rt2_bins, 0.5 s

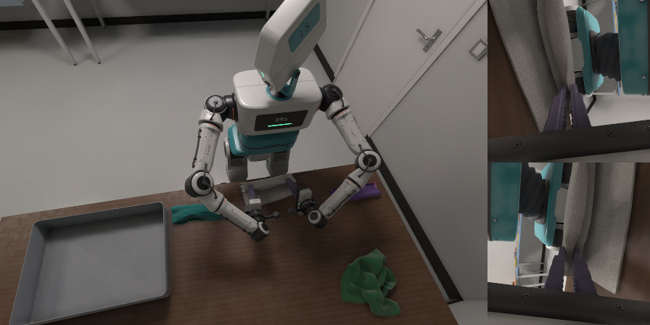R 269 -116 843, -89 10 -44, 44 1 -90, 13. L 262 76 842, -89 -11 -43, -44 0 90, 8. Base. Camera 718 -305 1888, -49 15 -86, 19 98 6

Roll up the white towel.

0 133 128 124 128 128 128 240 133 128 123 128 128 128 242 128 128 128
